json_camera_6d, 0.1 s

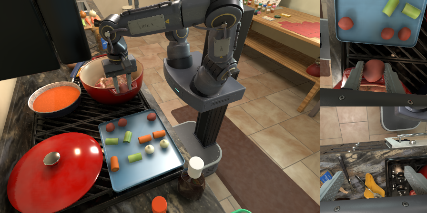R -148 -562 1008, 0 73 68, 40 63 -67, 110. L -141 -72 699, 0 73 68, -92 27 -29, 36. Base. Camera 575, 0 -73 -68
{"right": {"position": [-0.148, -0.562, 1.008], "rotation": [0.918, -0.274, 0.288, 0.397, 0.625, -0.672], "gripper": 0.110}, "left": {"position": [-0.141, -0.072, 0.699], "rotation": [0.397, 0.622, -0.675, -0.918, 0.272, -0.289], "gripper": 0.036}, "base": [0.000, 0.000, 0.000]}

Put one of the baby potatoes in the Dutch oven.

{"right": {"position": [-0.148, -0.562, 1.008], "rotation": [0.918, -0.273, 0.288, 0.397, 0.626, -0.671], "gripper": 0.110}, "left": {"position": [-0.164, -0.112, 0.727], "rotation": [0.397, 0.624, -0.673, -0.918, 0.271, -0.289], "gripper": 0.033}, "base": [0.000, 0.000, 0.000]}
